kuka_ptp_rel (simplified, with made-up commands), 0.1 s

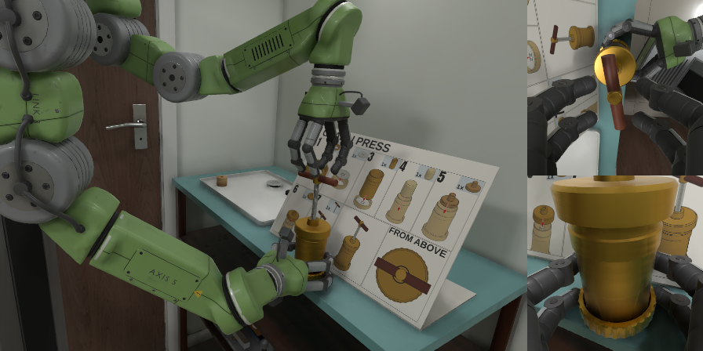R joints 3 -7 -9 75 -90 57 131, 463 -35 30, 70 69 -18, 70 -71 0, 52, tips 19 -32 146, 18 35 146, -18 42 146, -18 -40 146. L joints -31 0 57 61 110 160 166, 464 -36 229, 0 0 -100, -91 -42 0, 34, tips 18 25 146, 18 -25 146, -18 -25 146, -18 25 146. Torso joints 840. Base. Camera 219 -666 411, 21 93 -29, 98 -20 5

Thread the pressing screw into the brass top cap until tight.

R: GRIP(36.9)
L: PTP_REL {A1 -0.03, A2 0.42, A3 -1.59, A4 0.93, A5 0.65, A6 -0.70, A7 1.34}
